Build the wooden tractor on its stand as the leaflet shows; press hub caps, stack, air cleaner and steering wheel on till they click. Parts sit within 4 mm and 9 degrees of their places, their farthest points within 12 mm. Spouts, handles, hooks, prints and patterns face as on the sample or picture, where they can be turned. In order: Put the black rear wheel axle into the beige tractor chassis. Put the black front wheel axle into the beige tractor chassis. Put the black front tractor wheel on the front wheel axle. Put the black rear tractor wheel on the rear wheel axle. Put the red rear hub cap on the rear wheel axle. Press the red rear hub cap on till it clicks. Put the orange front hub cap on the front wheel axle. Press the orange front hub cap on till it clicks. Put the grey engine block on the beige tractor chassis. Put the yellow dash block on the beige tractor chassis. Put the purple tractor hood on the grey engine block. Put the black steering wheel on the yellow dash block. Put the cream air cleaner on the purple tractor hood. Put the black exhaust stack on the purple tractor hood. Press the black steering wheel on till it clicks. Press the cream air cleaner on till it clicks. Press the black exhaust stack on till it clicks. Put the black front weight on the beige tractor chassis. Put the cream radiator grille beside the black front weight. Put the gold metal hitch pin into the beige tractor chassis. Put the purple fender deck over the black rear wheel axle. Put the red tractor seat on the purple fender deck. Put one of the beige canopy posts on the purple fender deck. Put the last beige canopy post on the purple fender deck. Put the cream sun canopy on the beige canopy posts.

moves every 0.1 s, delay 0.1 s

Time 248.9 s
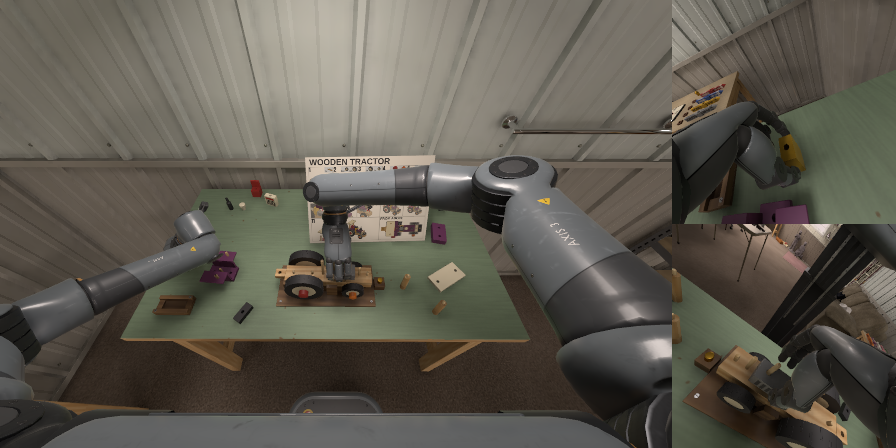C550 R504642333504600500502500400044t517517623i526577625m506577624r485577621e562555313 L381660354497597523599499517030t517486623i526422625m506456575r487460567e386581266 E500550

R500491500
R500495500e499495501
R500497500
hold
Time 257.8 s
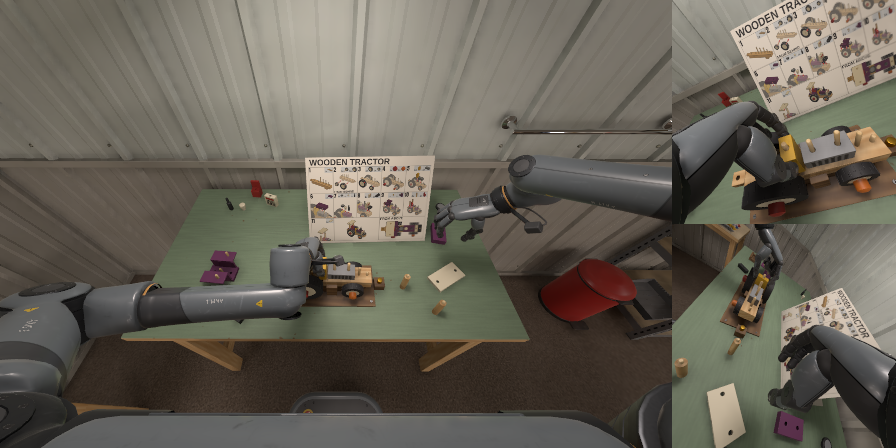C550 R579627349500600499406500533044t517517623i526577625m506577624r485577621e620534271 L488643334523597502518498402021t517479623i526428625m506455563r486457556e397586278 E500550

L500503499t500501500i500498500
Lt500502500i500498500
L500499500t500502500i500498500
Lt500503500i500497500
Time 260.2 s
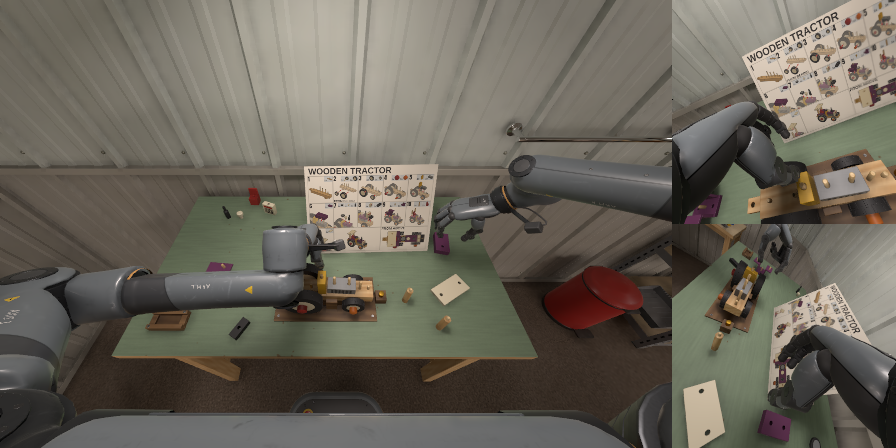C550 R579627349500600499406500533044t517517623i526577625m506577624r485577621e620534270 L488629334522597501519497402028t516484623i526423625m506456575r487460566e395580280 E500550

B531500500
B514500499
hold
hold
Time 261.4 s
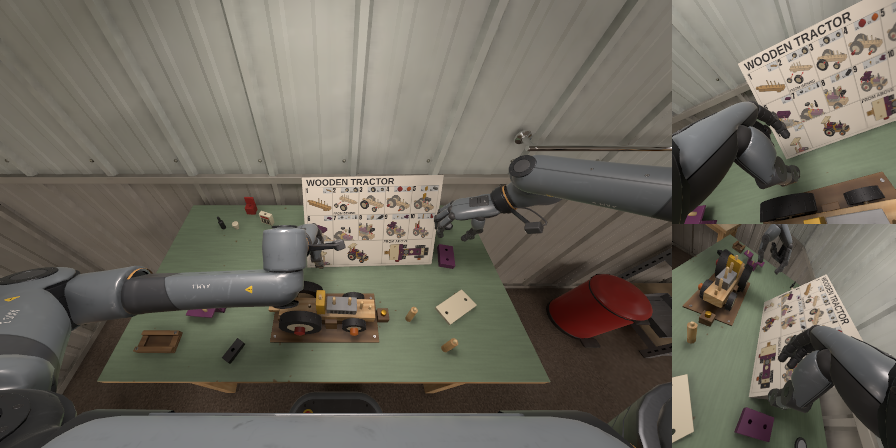C549 R580627349500600500406500533044t517517623i526577625m506577624r485577621e620534271 L488628334522597502518497402028t516484623i526423625m506456575r487460566e395580281 E500550

hold
hold
hold
hold
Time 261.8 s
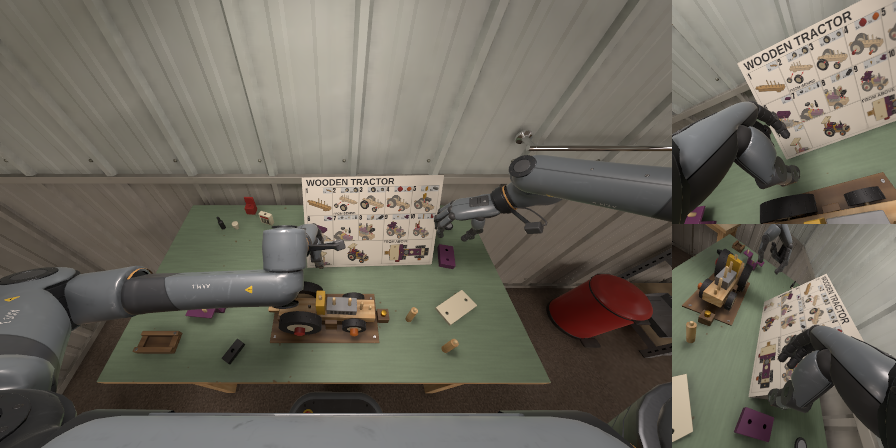C550 R580627349500600500406500533044t517517623i526577625m506577624r485577621e620534270 L488629334522597501518497402028t516484623i526423625m506456575r487460566e395580280 E500550

hold
R501500501t500497500i500503500m500503500r500503500 L494500502500501501500
R503501502t500491500i501508500m500508500r499509500 L486500504500502501500
R506501502501499501500t500490500i501509500m500509500r499509500 L473499505500503502500
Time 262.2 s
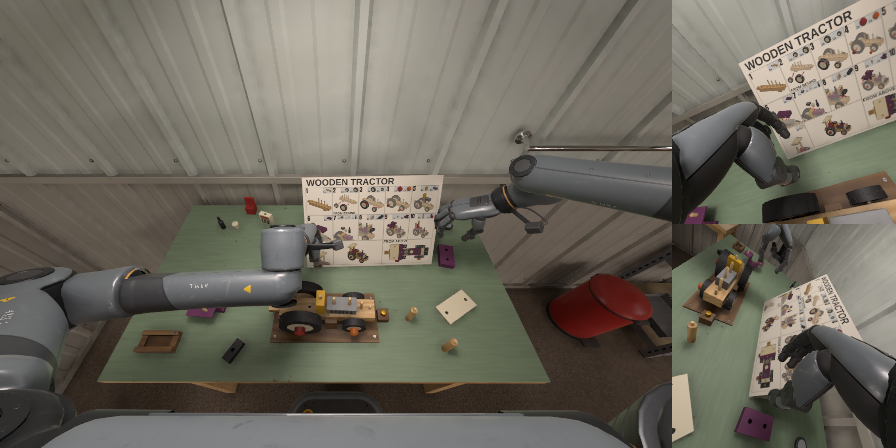C550 R580627349500600500406500533051t517513623i527581625m506581625r484581621e620534270 L485629335521598501517497402028t516484623i526423625m506456575r487460566e393579279 E500550

R508501502501499502500 L462499506500505503500
R511503504501498502500t500497500 L455499508500506504500e471468477
R512505505501498502500 L452499509500507504500
R513507507501497503500 L451498510500507504500
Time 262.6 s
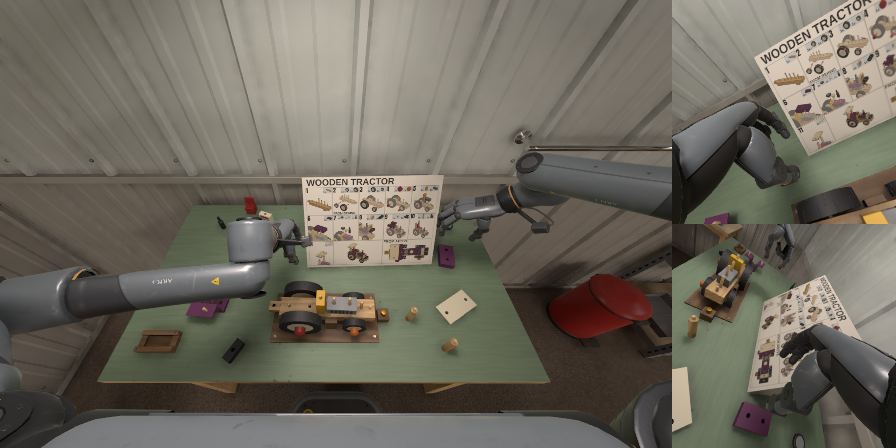C550 R585628351497600502405497531064t517507623i527587625m506587624r484587621e620536272 L467628338516599499509498400028t517484623i526423625m506456575r487460566e382567270 E500550

R515509508501497503500 L451499510500507504500
R516511510501496503500 L451499509501506504500
R515513510501496503500 L452498509501506504500
R514516509500496503500e495523513 L451499509501506505500
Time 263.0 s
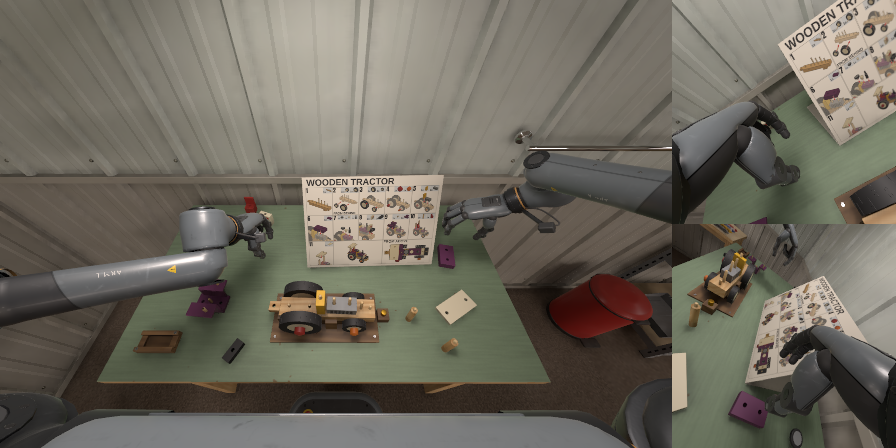C550 R591633355492600502404492525064t517506623i527587625m506587624r484587621e619542276 L445627341510599499499499400028t517484623i526423625m506456575r487460566e375553259 E500550

R512520509500497503500e494527511 L451499510501507505500
R510526507500497503500e493532510 L451499510501507504500
R506529505500497503500e491533510 L453499510501506504500
R503533503500498503500e489535509 L458499508501505504500
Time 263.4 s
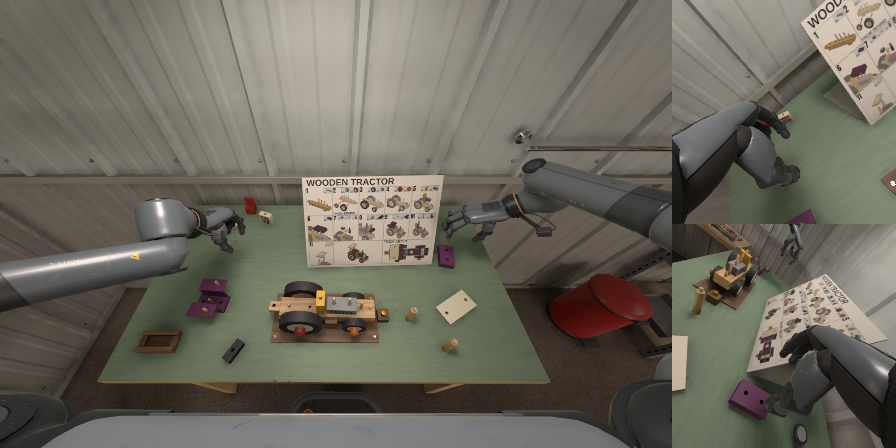C550 R594642358488599502403488521064t517506623i527587625m506587624r484587621e616552280 L427627345504600499490500400028t517484623i526423625m506456575r487460566e374545253 E500550

R500535502500499502500e487533509 L465499506501505503500
R498535501500499502500e484528511 L476500504
R497530501 L485500503500501501500
R498521501500500501500 L494500501500501501500
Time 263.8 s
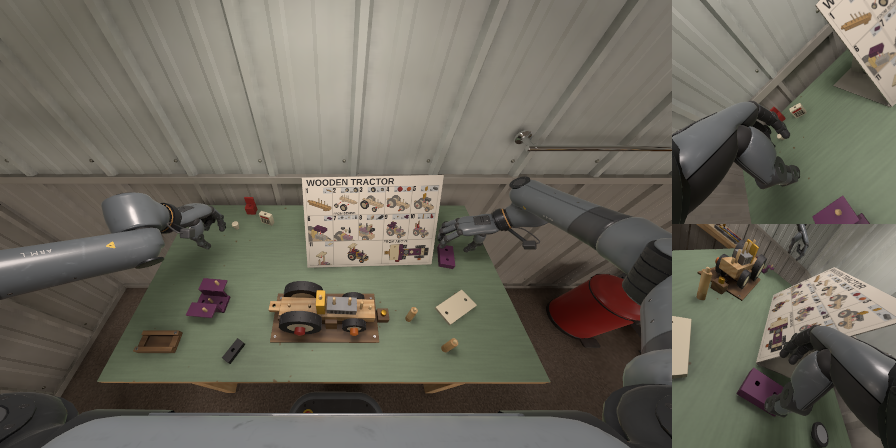C550 R594656359484599501403484519064t517506623i527587625m506587624r484587621e611566285 L413627347501600500484500401028t517484623i526423625m506456575r487460566e374539250 E500550

R499513500
R499506499 L500499500
hold
L500500500
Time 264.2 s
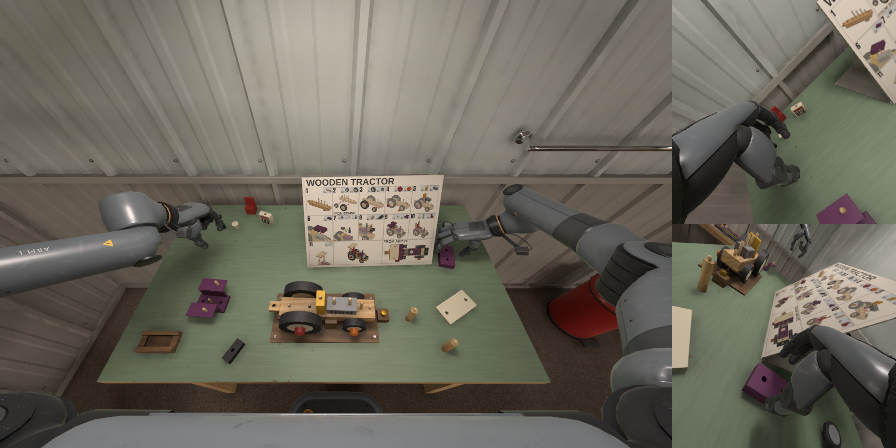C550 R593661359483599501403483519064t517506623i527587625m506587624r484587621e607571287 L412627347500600500484500401028t517484623i526423625m506456575r487460566e374539249 E500550

hold
hold
hold
R501501501
R501504501
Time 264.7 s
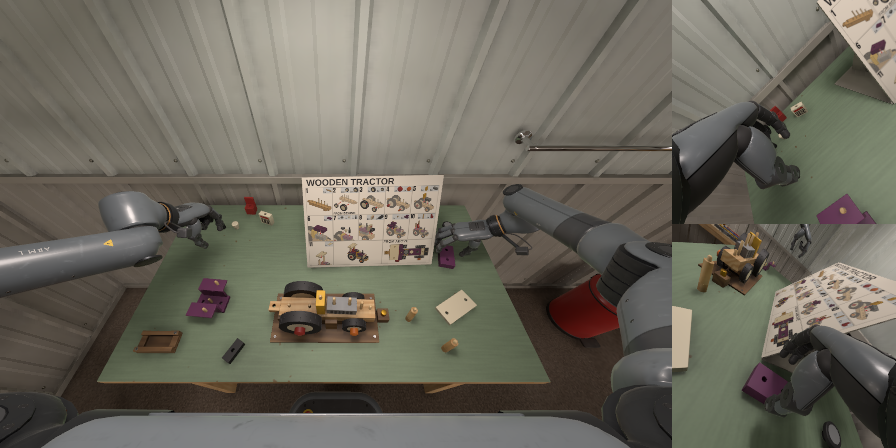C550 R593661359483599501403483519064t517506623i527587625m506587624r484587621e607571287 L412627347500600500484500401028t517484623i526423625m506456575r487460566e374539250 E500550

R500508501
R500512501t500503500i500497500m500497500r500498500
R501515501t500506500m500499500
R500517500t501514500i499493500m500497500r500498500
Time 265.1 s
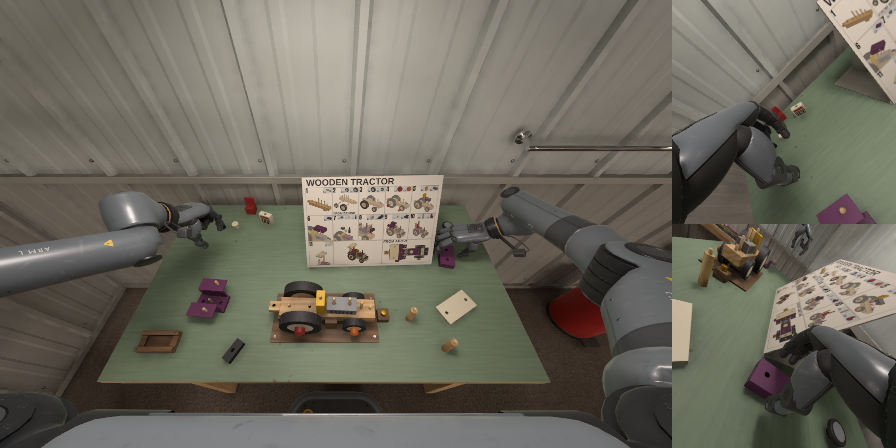C550 R594665360483599501403483519061t517508623i527585625m506585624r484586621e604573289 L412627347500600500484500401028t517484623i526423625m506456575r487460566e374539250 E500550

R500513500t500501500i500499500m500499500
R500509500t500496500
hold
hold
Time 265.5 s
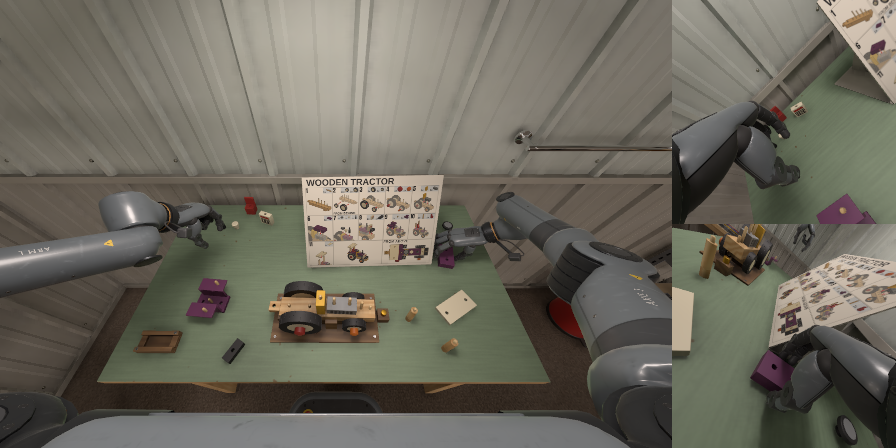C550 R594669360483599501403483519055t517513623i527583625m506584625r484585621e597578293 L412627347500600500484500401028t517484623i526423625m506456575r487460566e374539250 E500550

R501503499499500500500t500504500i499494500m500494500r501494500
Ri499489500m500489500r501489500
Rt500504500i500495500m500490500r501490500
Rt500499500i500501500m500495500r500495500
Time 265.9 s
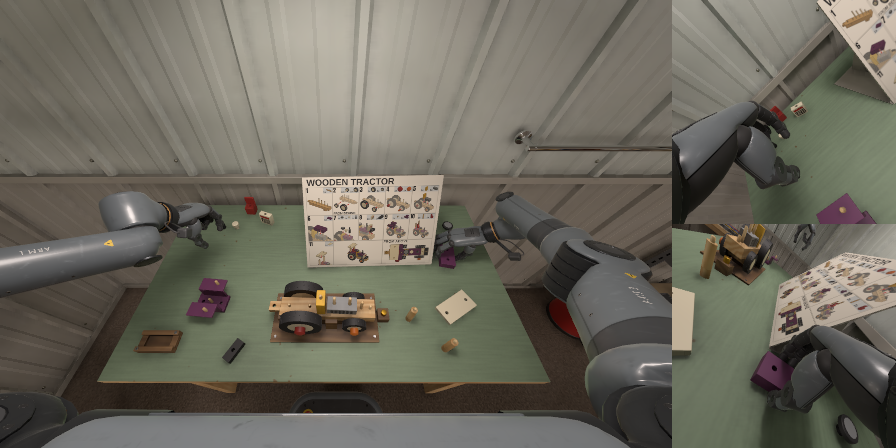C550 R594670360484599500403484519045t517514623i526577625m506576625r485576621e596578293 L412627347500600500484500401028t517484623i526423625m506456575r487460566e374539250 E500550

R499502499t500506500i500497500m500500499r500499500
Rt501517498i499491499m500498499r500498500
Rt502527494i499485497m500494498r500497499
Rt502528494i499486497m500493498r500496499
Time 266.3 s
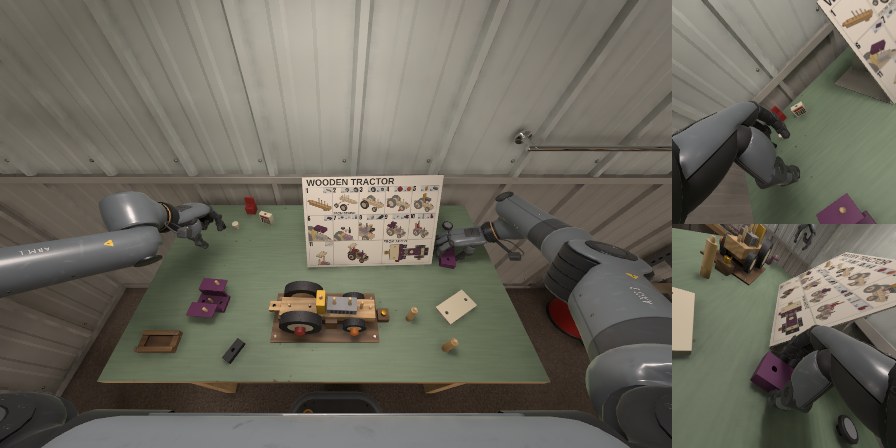C550 R594670360484599500403484519043t517516623i526576625m506576624r485576621e596578293 L412627347500600500484500401028t517484623i526423625m506456575r487460566e374539250 E500550

Rt502529494i499484497m500491498
hold
R499501500
R499499500
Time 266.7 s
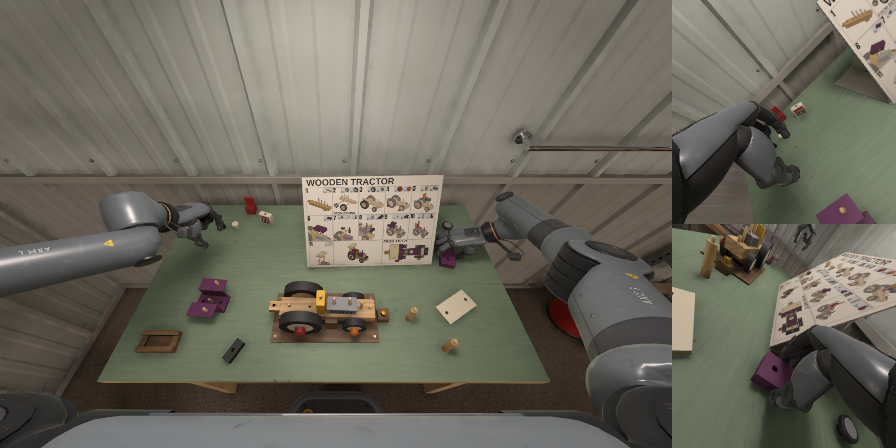C550 R594670360484599500403484519043t516516623i526575625m506576624r485576621e596578293 L412627347500600500484500401028t517484623i526423625m506456575r487460566e374539250 E500550

R499494500
R500488499501499501500
R502477498500495501500t503527494
R504465496500491501500
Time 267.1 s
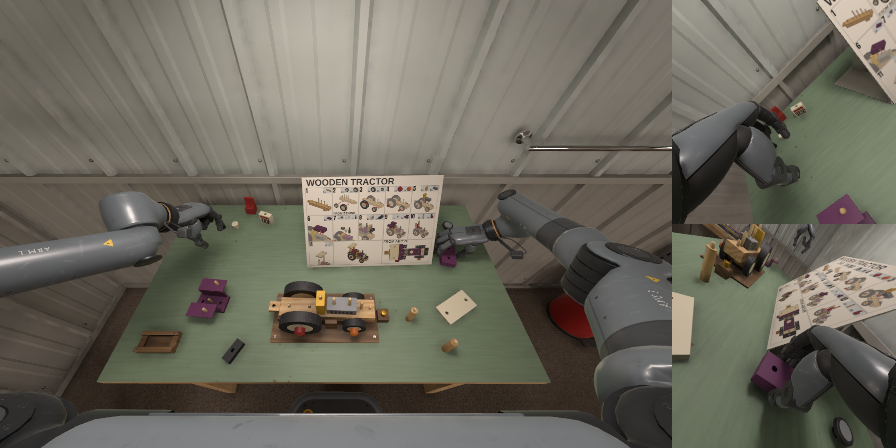C550 R594666359483599500403483517043t516516624i526575625m506576624r485576621e600576290 L412627347500600500484500401028t517484623i526423625m506456575r487460566e374539249 E500550

R505455496500487501500
R507450495500484501500
R505449493499482502500e507475502
R500453492499481502500t502526494i499486497m500493498r500497500
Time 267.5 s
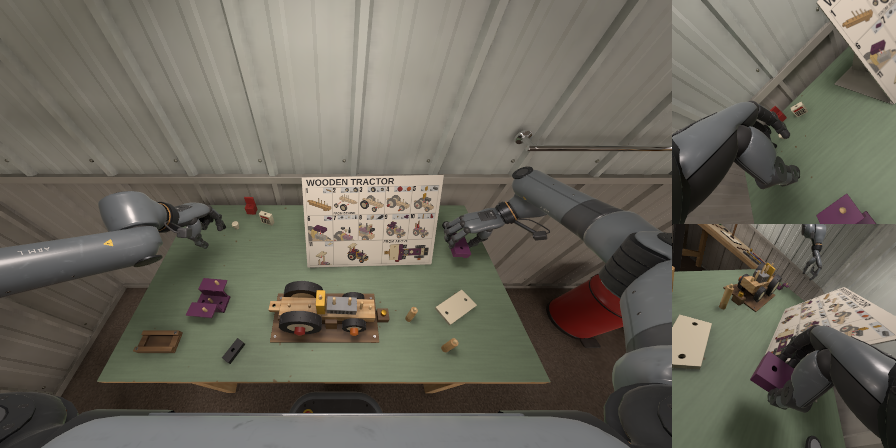C550 R597647357482598497402482498043t517516624i526575625m506575624r485576621e607567288 L412627347500600500484500401028t517484623i526423625m506456575r487460566e374539250 E500550

R491459490499481501500
R482467488499481501500
R473476486499482501500i499485497r500496499
R463484484500482501500
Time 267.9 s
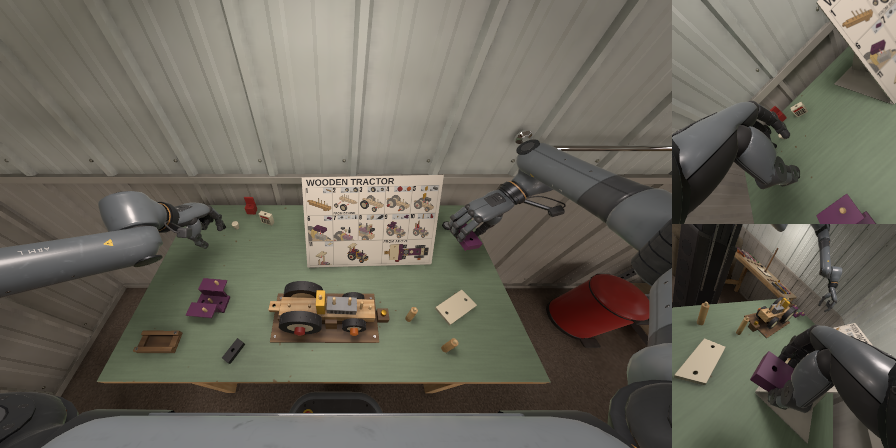C550 R590630352483598490407480468043t517516624i526575625m506576624r485576621e610557287 L412627347500600500484500401028t517484623i526423625m506456575r487460566e374539250 E500550

R456490482500482501500e503491499
R451494481499482501500e499492503
R450496481499482501500
R449497481500482501500
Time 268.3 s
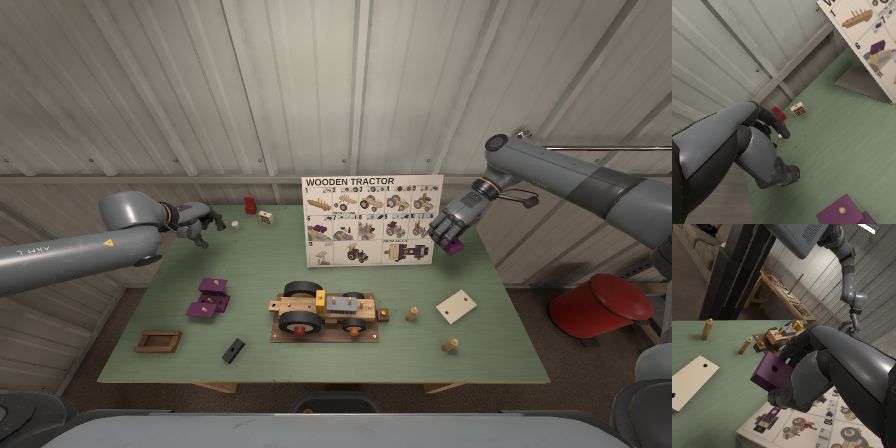C550 R573627344485598486418480447043t517516624i526575625m506575624r485575621e611554287 L412626347500600500484500401028t517484623i526423625m506456575r487460566e374539250 E500550

R449497481500482501500
R449497480500482501500
R449497480500482501500e486502514
R449497480499482501500e482502517
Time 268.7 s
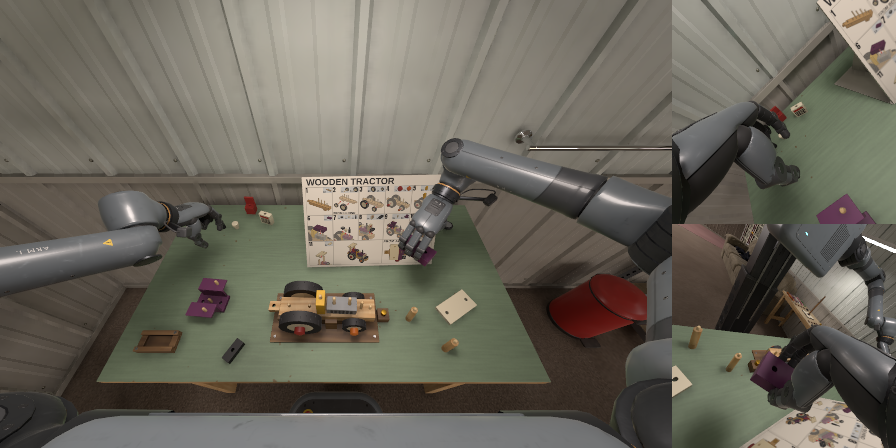C550 R551626336488598483435479427043t517516624i526575625m506575624r485575621e608555290 L412626347500600500484500401028t517484623i526423625m506456575r487460566e374539250 E500550

R450498480500482500500e479503519
R453501479500482500500
R455502478500482501500
R457505476501482500500
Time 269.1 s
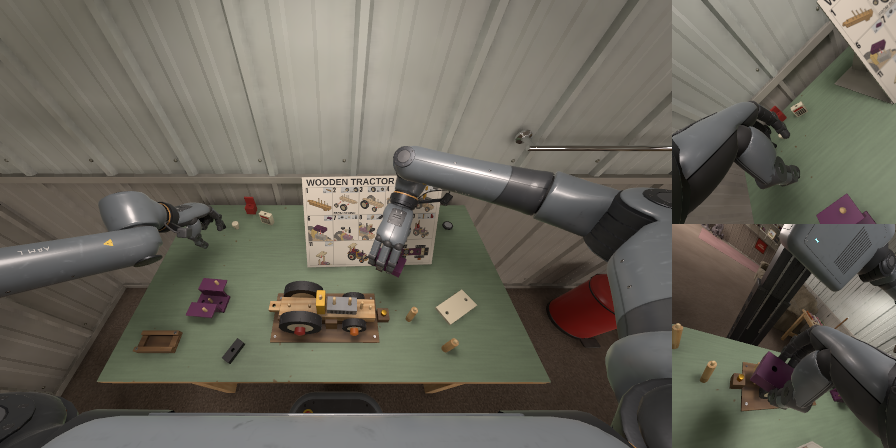C550 R531626326493598480458479412043t517516624i526575625m506575624r485575621e599557298 L412627347500600500484500401028t517484623i526423625m506456575r487460566e374539249 E500550

R459508475502482500500e471507517
R461510474502482500500
R464510475502483500500
R469510478502484500500
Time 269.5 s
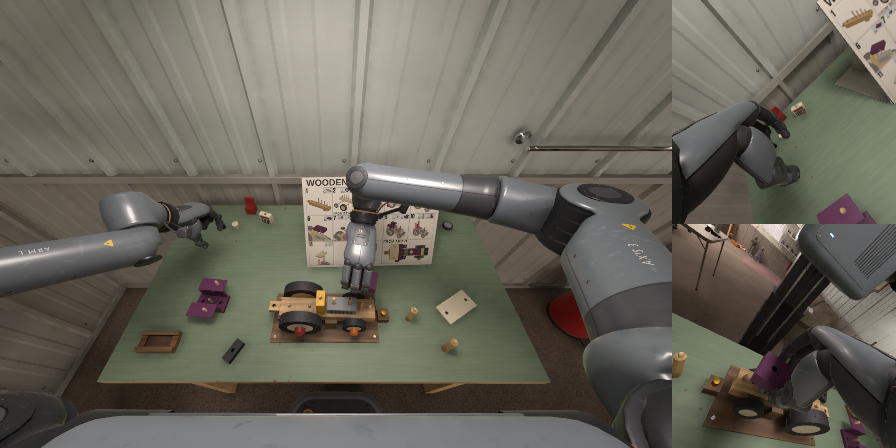C550 R513630315499598481483481403043t517516624i526575625m506575624r485575621e587561305 L412627347500600500484500401028t517484623i526423625m506456575r487460566e374539250 E500550

R477508483501488500500
R486505488501492500500
R492502493501496500500
hold
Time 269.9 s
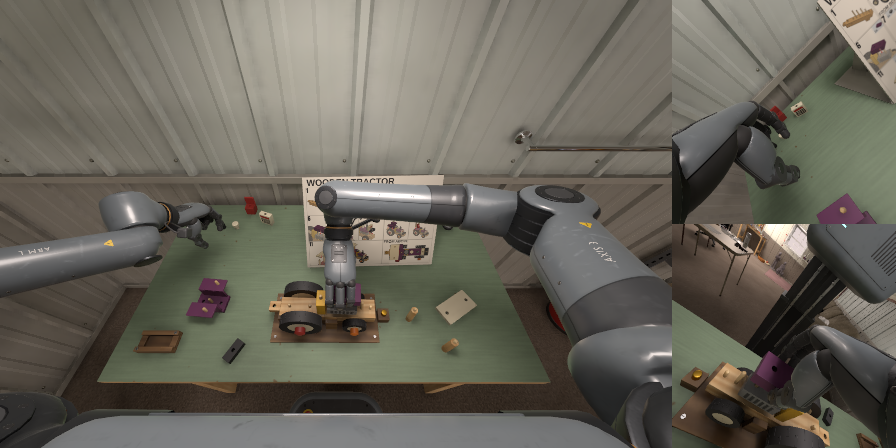C550 R505633309502599483499483401043t517516624i526575625m506575624r485575621e577565308 L412627347500600500484500401028t517484623i526423625m506456575r487460566e374539250 E500550

hold
hold
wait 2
R500501500
R500502500501499500500
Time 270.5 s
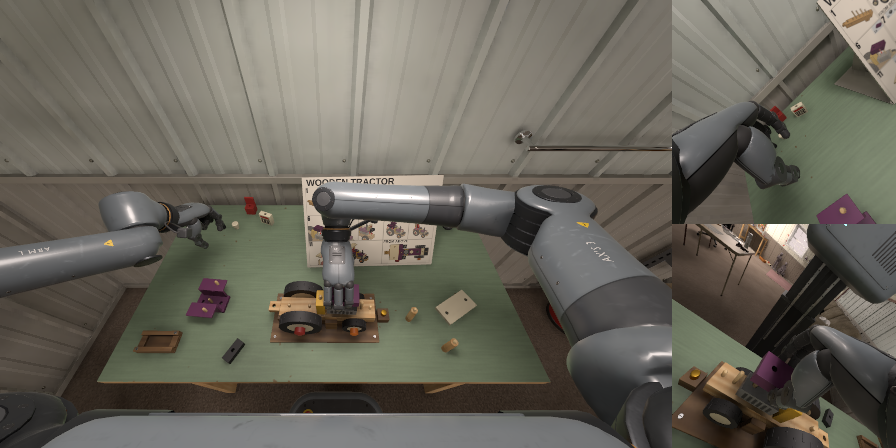C550 R504633308502599483499483401043t517516624i526575625m506575624r485575621e577565308 L412627347500600500484500401028t517484623i526423625m506456575r487460566e374539250 E500550

R500504499502499499500
R501505498503499499500
R501507499
R501509500501499500500
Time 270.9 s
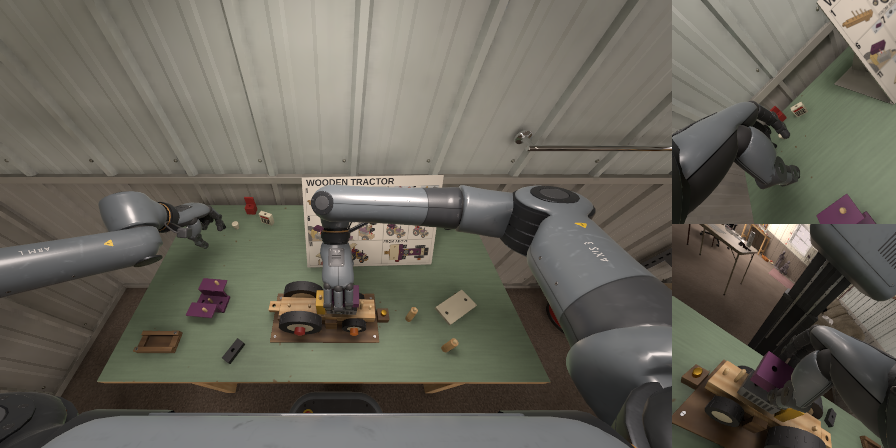C550 R505635308503599486500486401043t517516624i526575625m506575624r485575621e577565308 L412627347500600500484500401028t517484623i526423625m506456575r487460566e374539250 E500550

R500512500e496502501
R500515500
R500516500
R500516500
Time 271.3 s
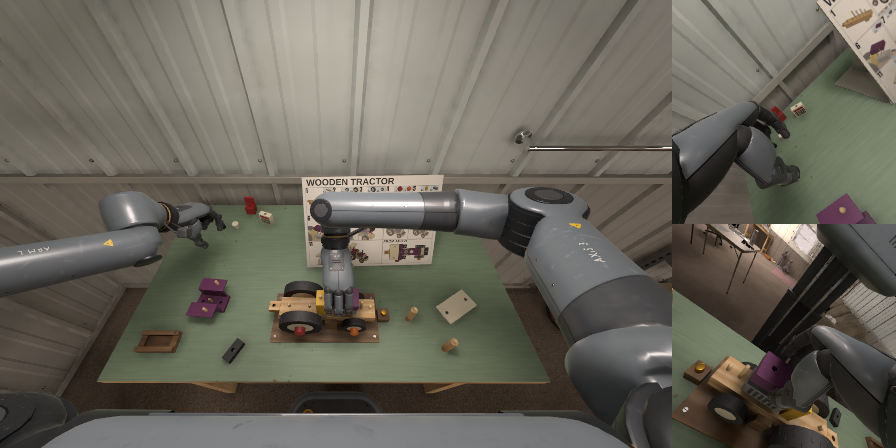C550 R505640308503599487501487401042t517516624i526575625m506576624r485576621e575567308 L412627347500600500484500401028t517484623i526423625m506456575r487460566e374539250 E500550

R500513500t503527493m500493499r500497500
R500510500
hold
hold
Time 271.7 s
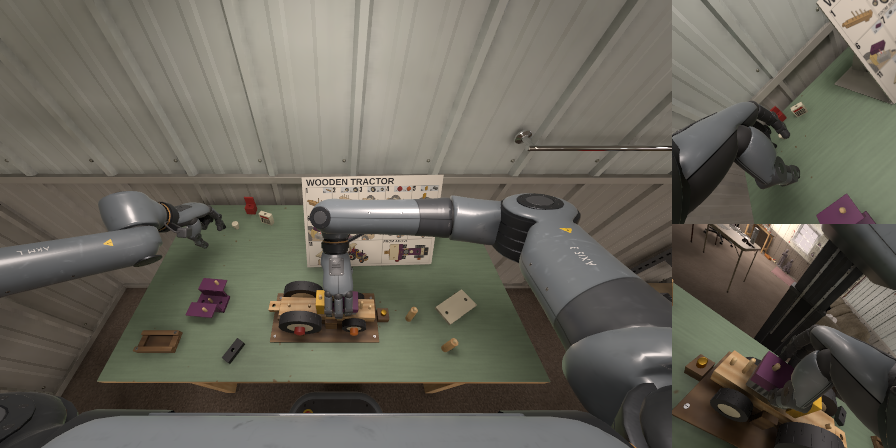C550 R504643308503599487501487401042t517517623i526576625m506576624r485576621e574569308 L412627347500600500484500401028t517484623i526423625m506456575r487460566e374539250 E500550

L500500500
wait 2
Rt501513498i500492499m500496499r500498500
R500502500t499500500i500499500m500499500r500499500
Rt500499500i500501500m500501500r500501500
Rt500499500i500502500m500502500r500502500
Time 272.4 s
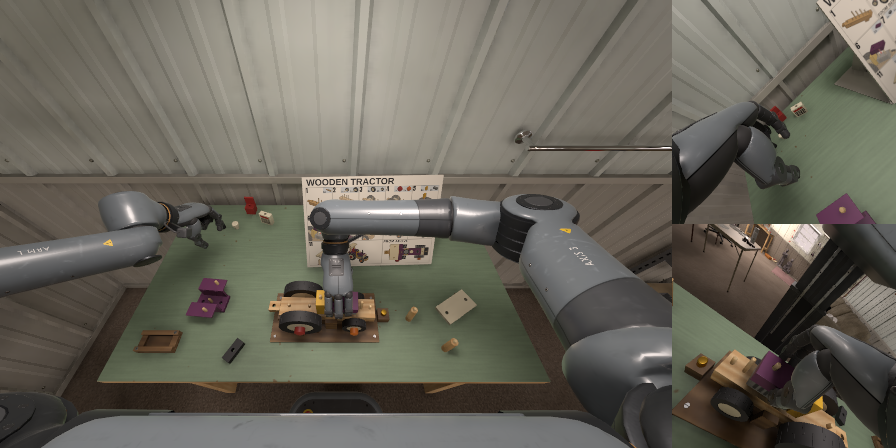C550 R504644308503599487501487401044t517516623i526576625m506576624r485576621e574569308 L412627347500600500484500401028t517484623i526423625m506456575r487460566e374539250 E500550

R500501500t500499500i500502500m500502500r500503500
Rt500498500i500502500m500503500r500503500
Rt500495500i500505500m500505500r500505500
Rt500496500i500504500
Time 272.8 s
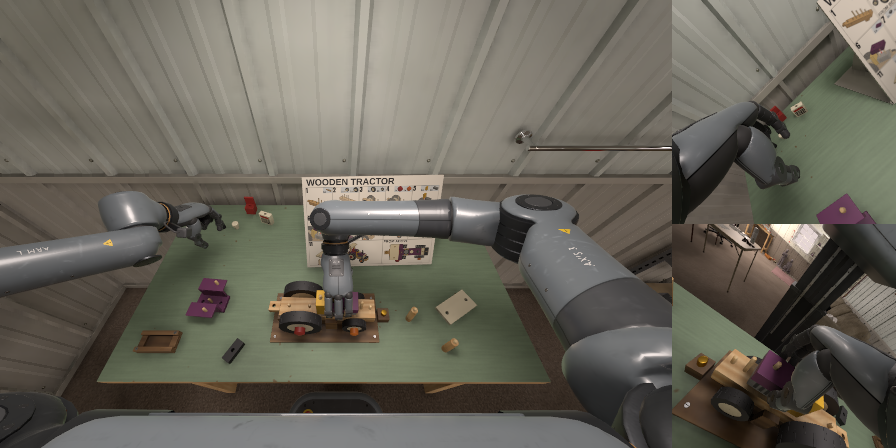C550 R504644308503599487501487401050t517513623i527579625m506580625r485580621e574569308 L412627347500600500484500401028t517484623i526423625m506456575r487460566e374539249 E500550

R500499500t500498500
R500496500
R500490500
R500484500
